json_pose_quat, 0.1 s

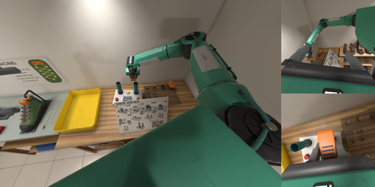R 717 -269 283, 31 -16 -94, -44 -90 0, 41. L 430 204 662, -10 -99 -11, -92 13 -37, 110. Base. Head -27 52. Camera 123 -34 858, 55 -28 -79, -46 -89 0
{"right": {"position": [0.717, -0.269, 0.283], "rotation": [0.042, 0.959, -0.221, 0.173], "gripper": 0.041}, "left": {"position": [0.430, 0.204, 0.662], "rotation": [0.402, 0.386, -0.636, 0.534], "gripper": 0.110}, "base": [0.000, 0.000, 0.000], "head": [-0.473, 0.907]}

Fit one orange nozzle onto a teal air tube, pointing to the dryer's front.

{"right": {"position": [0.728, -0.216, 0.284], "rotation": [0.041, 0.956, -0.230, 0.177], "gripper": 0.035}}
